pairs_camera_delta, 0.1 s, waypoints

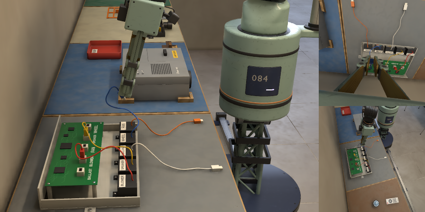R -86 -52 1198, -24 88 40, 2 42 -91, 15. Base. Camera 648, 1 -90 -43

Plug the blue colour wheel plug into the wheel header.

position x=-47 y=+8 z=+3 rotation rx=+0.3 ry=-6.6 rz=+11.9 grip=-15 | base forward=-1 left=+0 turn_left=+0.0
